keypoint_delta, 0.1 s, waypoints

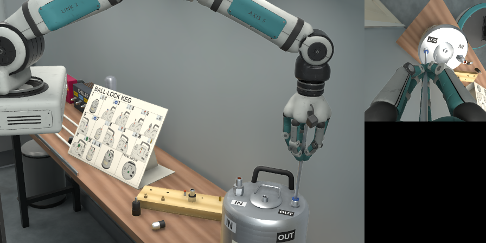R 292 485 1055, 0 100 0, -46 0 89, 3, tips 0 -9 147, 10 -3 147, 6 8 147, -5 8 148, -9 -1 149. Base. Camera 859, 1 36 93, 100 -2 0

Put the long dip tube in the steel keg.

R499510500498501504503501496t500507496i492502496m492491493r505491495l513503493
